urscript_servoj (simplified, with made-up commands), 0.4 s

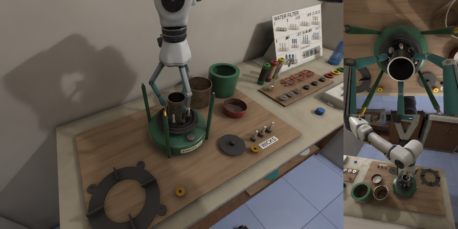R joints 109 13 -103 76 -74 85 1, 558 67 969, 0 0 -100, -50 -87 0, 72, tips 0 -42 199, 37 21 200, -37 21 200. Torso joints 304. Camera 182 271 1322, 65 -32 -69, -48 -88 -5
servoj([1.9094, 0.2287, -1.7972, 1.3345, -1.2834, 1.4758, 0.0144])
rq_move(150)
set_thumb([0.000, -0.042, 0.199])
set_index([0.037, 0.021, 0.200])
set_middle([-0.037, 0.021, 0.200])
set_torso([0.304])

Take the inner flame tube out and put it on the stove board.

rq_move(173)
set_thumb([0.000, -0.034, 0.199])
set_index([0.030, 0.017, 0.200])
set_middle([-0.029, 0.017, 0.200])
